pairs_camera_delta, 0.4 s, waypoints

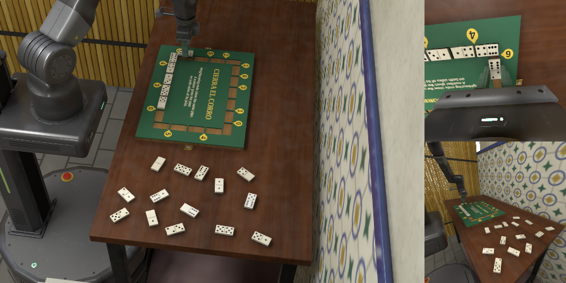R -90 -312 2041, -1 66 75, 12 -74 66, 23. Base. Camera 1373, 1 -66 -75

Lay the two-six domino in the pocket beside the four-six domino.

position x=-1 y=+2 z=+3 rotation rx=+0.0 ry=+0.1 rz=+0.0 grip=-8 | base forward=+0 left=+0 turn_left=+0.0
